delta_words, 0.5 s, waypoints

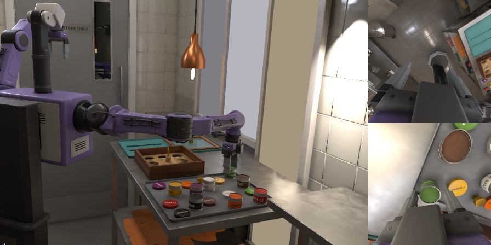R 221 515 1399, 0 100 0, -54 0 -84, 64. L -654 89 1825, 0 100 0, 93 0 -36, 94. Base. Camera 561, 1 22 97, 100 -4 0

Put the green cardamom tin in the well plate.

R left 1 close 25 L away 1 B500500500
